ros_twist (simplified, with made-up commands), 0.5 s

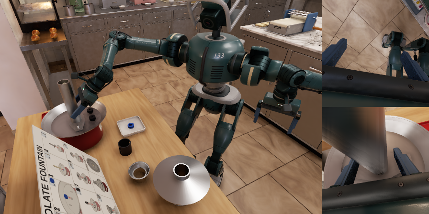R 648 -363 161, 66 -38 -65, -49 -87 0, 72. L 279 359 151, 0 0 -100, 0 -100 0, 110. Base. Camera 1003 349 668, -66 -47 -58, -56 83 -2

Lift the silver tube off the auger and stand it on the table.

right_twist: {linear: {x: -0.001, y: 0.000, z: 0.000}, angular: {x: 0.00, y: 0.00, z: 0.00}}
right_gripper: {position: 0.053}
left_twist: {linear: {x: 0.000, y: 0.000, z: 0.000}, angular: {x: 0.00, y: 0.00, z: 0.00}}
left_gripper: {position: 0.110}
cmd_vel: {linear: {x: 0.000, y: 0.000}, angular: {z: 0.000}}
